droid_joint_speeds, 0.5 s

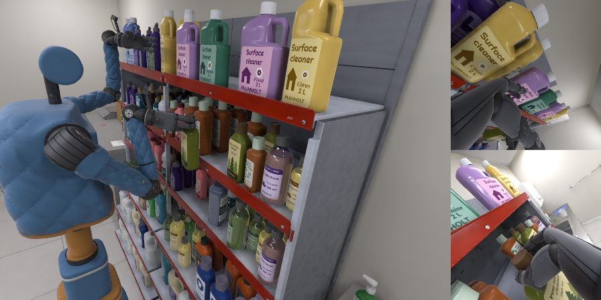R joints 42 -4 -35 140 116 116 -84, 438 -210 1554, 98 -1 -19, -1 -100 -2, 34, tips 17 21 123, 26 71 125, 6 72 124, -14 42 57. L joints 92 35 -16 105 92 -78 118, 380 136 1850, -9 -99 9, -97 11 23, 96, tips 17 13 122, 29 -106 123, 6 -107 125, -18 -107 121. Torso joints 676. Camera -11 -1023 1812, 57 73 -38, 80 -59 7

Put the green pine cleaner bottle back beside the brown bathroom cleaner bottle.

[0.23, 0.12, 0.45, -0.18, 0.51, -0.14, -0.05, 0.80, 0.000, 0.000, 0.000, 0.000, 0.000, 0.000, 0.000, 0.000, 0.000, 0.000, 0.000, 0.000, -0.01, 0.00, 0.00, 0.00, 0.00, 0.00, 0.00, 0.00, 0.000, 0.000, 0.000, 0.000, 0.000, 0.000, 0.000, 0.000, 0.000, 0.000, 0.000, 0.000, 0.002]
